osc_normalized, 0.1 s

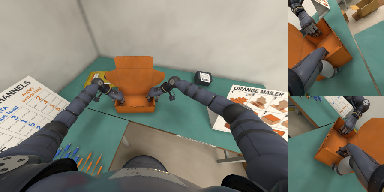R 542 -26 48, 2 6 -100, -2 100 6, 21, tips 15 33 122, 21 67 124, 4 69 124, -13 69 121, -28 69 110. L 513 225 17, -1 3 -100, -4 100 3, 3, tips 14 -34 124, 19 -53 125, 3 -52 125, -12 -52 121, -27 -50 109. Base. Head 5 52. Camera 125 6 631, 62 5 -78, 8 -100 0

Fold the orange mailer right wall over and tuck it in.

[-0.002, -0.006, -0.014, 0.039, -0.009, 0.014, 0.89, -0.003, -0.022, 0.013, 0.000, 0.013, 0.007, 0.000, 0.010, 0.000, 0.000, 0.000, 0.000, 0.000, 0.000, 0.000, 0.000, 0.000, 0.000, 0.000, 0.000, 0.000, 1.00, 0.000, 0.000, 0.000, 0.000, 0.000, 0.000, 0.000, 0.000, 0.000, 0.000, 0.000, 0.000, 0.000, 0.000, 0.000, 0.000, 0.000, 0.000, 0.000, 0.000]
